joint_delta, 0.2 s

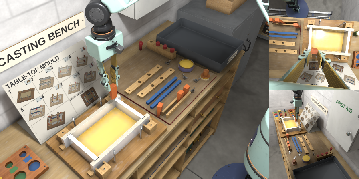R joints -31 34 92 1 57 35, 702 418 228, -5 -1 -100, 8 100 -1, 28. Torso joints 131. Camera 85 977 996, 47 -54 -70, -76 -65 0

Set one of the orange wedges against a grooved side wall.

R480534428507535509495
